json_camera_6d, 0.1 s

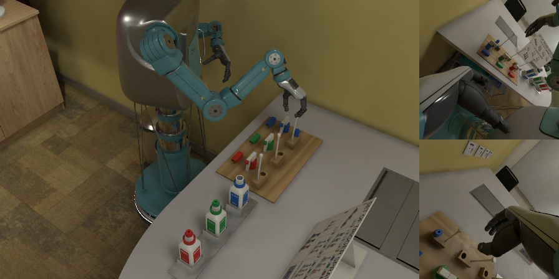R 316 -110 1623, -4 77 64, 80 40 -44, 31, tips 15 23 124, 21 70 125, 4 70 125. L 26 -308 1914, -46 76 -47, -78 -60 -20, 96, tips 15 12 123, 21 -106 124, 4 -106 125. Base. Camera 1281, -1 -72 -69
{"right": {"position": [0.316, -0.110, 1.623], "rotation": [0.593, -0.499, 0.632, 0.804, 0.405, -0.436], "gripper": 0.031, "thumb": [0.015, 0.023, 0.124], "index": [0.021, 0.070, 0.125], "middle": [0.004, 0.070, 0.125]}, "left": {"position": [0.026, -0.308, 1.914], "rotation": [0.431, -0.268, -0.862, -0.776, -0.598, -0.201], "gripper": 0.096, "thumb": [0.015, 0.012, 0.123], "index": [0.021, -0.106, 0.124], "middle": [0.004, -0.106, 0.125]}, "base": [0.000, 0.000, 0.000]}

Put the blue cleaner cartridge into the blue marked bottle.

{"right": {"position": [0.346, -0.126, 1.664], "rotation": [0.592, -0.504, 0.629, 0.805, 0.401, -0.437], "gripper": 0.031, "thumb": [0.015, 0.023, 0.124], "index": [0.021, 0.070, 0.125], "middle": [0.004, 0.069, 0.125]}, "left": {"position": [0.026, -0.308, 1.914], "rotation": [0.431, -0.268, -0.862, -0.776, -0.598, -0.201], "gripper": 0.096, "thumb": [0.015, 0.012, 0.123], "index": [0.021, -0.106, 0.124], "middle": [0.004, -0.106, 0.125]}, "base": [0.000, 0.000, 0.000]}
